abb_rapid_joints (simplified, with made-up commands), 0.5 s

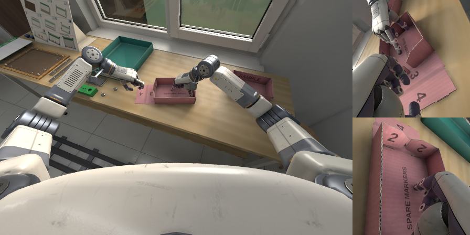R joints 51 26 -55 93 -118 68 168, 563 -28 11, 1 0 -100, 46 89 1, 73, tips 15 -13 122, 16 105 124, 6 44 74, -10 40 66, -22 39 60. L joints 50 44 -44 80 102 -80 -68, 559 211 38, 1 -17 -99, -1 99 -17, 17, tips 17 -24 107, 17 -70 107, 6 -43 74, -10 -41 66, -22 -39 60. Torso joints 553. Base. Head 0 60. Camera 113 0 517, 50 0 -87, 0 -100 0
T_ROB_R: MoveAbsJ [50.9,26.3,-54.7,93.1,-117.7,68.0,168.0], v10, fine, tool0;
T_ROB_R: g_MoveTo 72.7;
T_ROB_R: Set_thumb [14.8,-13.4,122.2];
T_ROB_R: Set_index [15.5,104.8,124.0];
T_ROB_R: Set_middle [6.3,43.6,73.9];
T_ROB_R: Set_ring [-9.9,40.1,66.1];
T_ROB_R: Set_little [-21.6,39.2,59.9];
T_ROB_L: MoveAbsJ [49.7,44.0,-43.7,80.3,102.4,-80.0,-67.6], v10, fine, tool0;
T_ROB_L: g_MoveTo 17.4;
T_ROB_L: Set_thumb [16.6,-24.2,106.7];
T_ROB_L: Set_index [16.9,-69.8,107.4];
T_ROB_L: Set_middle [6.0,-43.4,74.3];
T_ROB_L: Set_ring [-9.9,-40.5,66.2];
T_ROB_L: Set_little [-21.6,-38.9,59.7];
Set_torso [552.8];
Set_base [0.0,0.0,0.0];
Set_head [0.0,60.2];

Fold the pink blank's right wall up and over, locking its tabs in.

T_ROB_R: MoveAbsJ [49.9,26.2,-55.1,92.1,-117.7,66.8,167.0], v20, fine, tool0;
T_ROB_R: g_MoveTo 58.4;
T_ROB_R: Set_thumb [17.8,-7.7,124.2];
T_ROB_R: Set_index [17.1,110.0,121.2];
T_ROB_R: Set_middle [6.4,43.7,73.6];
T_ROB_R: Set_ring [-9.9,40.1,66.2];
T_ROB_R: Set_little [-21.4,39.2,59.9];
T_ROB_L: MoveAbsJ [50.3,43.5,-44.0,79.1,102.5,-80.3,-68.0], v10, fine, tool0;
T_ROB_L: g_MoveTo 17.9;
T_ROB_L: Set_thumb [16.7,-24.1,106.7];
T_ROB_L: Set_index [16.7,-68.9,107.4];
T_ROB_L: Set_middle [6.0,-43.4,74.7];
T_ROB_L: Set_ring [-9.9,-40.8,66.3];
T_ROB_L: Set_little [-21.3,-38.9,60.0];
Set_torso [551.7];
Set_base [0.0,0.1,0.0];
